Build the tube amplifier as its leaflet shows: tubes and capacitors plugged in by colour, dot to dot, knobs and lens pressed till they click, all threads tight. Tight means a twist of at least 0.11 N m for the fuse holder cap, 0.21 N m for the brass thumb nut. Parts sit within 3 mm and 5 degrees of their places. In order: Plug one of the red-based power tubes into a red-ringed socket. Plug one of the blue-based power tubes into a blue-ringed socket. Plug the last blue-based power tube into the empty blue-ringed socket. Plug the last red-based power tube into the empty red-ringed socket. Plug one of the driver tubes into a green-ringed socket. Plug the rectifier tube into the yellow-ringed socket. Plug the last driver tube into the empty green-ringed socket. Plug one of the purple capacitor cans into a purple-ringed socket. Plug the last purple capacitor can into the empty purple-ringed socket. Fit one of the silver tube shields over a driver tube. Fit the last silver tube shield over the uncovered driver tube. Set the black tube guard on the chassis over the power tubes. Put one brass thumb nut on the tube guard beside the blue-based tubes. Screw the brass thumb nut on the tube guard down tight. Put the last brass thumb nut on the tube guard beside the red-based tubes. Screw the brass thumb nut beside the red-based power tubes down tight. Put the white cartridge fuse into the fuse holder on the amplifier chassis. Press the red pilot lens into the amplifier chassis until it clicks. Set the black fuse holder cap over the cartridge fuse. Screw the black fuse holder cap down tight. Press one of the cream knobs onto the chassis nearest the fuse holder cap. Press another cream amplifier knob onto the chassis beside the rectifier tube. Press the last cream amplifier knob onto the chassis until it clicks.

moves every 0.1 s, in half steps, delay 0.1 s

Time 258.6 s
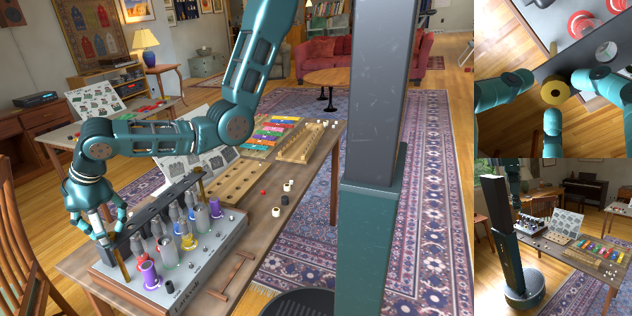C527 R412603374501600501600499499039t500472652i524514653m476514652e489554399

R523500509
R522502522498498499500
R520500528t500501500
R529502526
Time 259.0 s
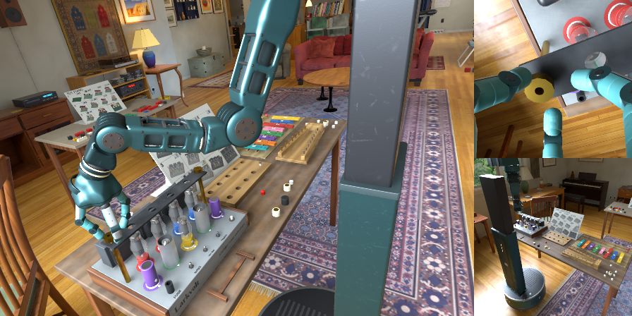C527 R416603376500600499599500513041t500469653i524514653m476514652e493557403

R536502514t500505499
R539504498t500507498
R536504479t500508498
R525502462t500507498
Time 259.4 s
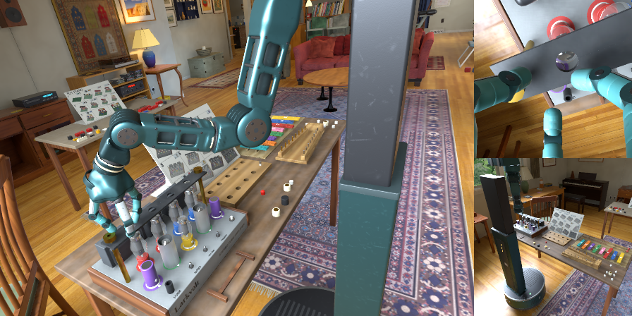C527 R422603380500600500599500512041t500470653i524514653m476514652e499559405

R508500451
R487500460t500499500
R473502475t500497501
R465500493
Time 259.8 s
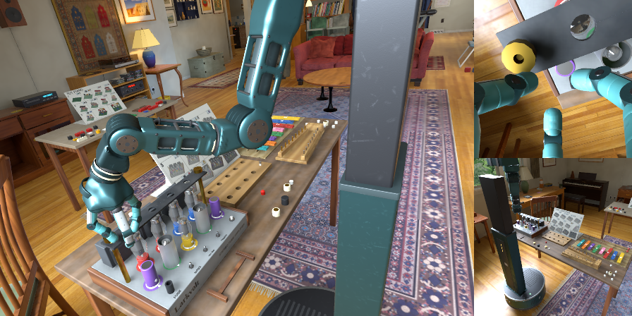C527 R422603371500600500599500512037t500475651i524514653m476514652e498559403

R466500510t500496501
R472500523t500497501
R481500535t500496501
R497502540
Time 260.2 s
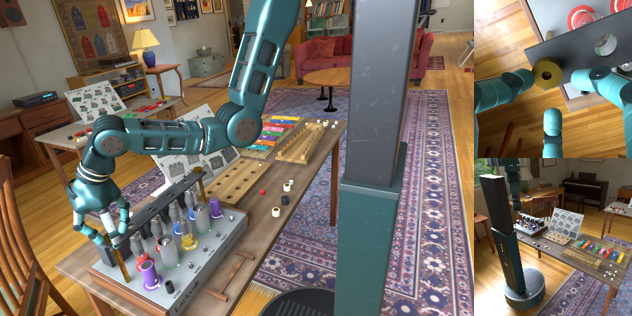C527 R416603372500600499599500513040t500471653i524514653m476514652e493556401

R514502539
R528502531t500503499
R537500513
R540502496t500505499
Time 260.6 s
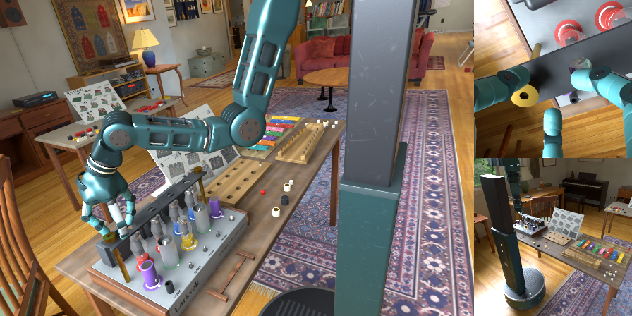C527 R418603379500600499599500512042t500467654i524514653m476514652e496558404

R534502478t500506498
R523500462t500507498
R506500450
R486500457
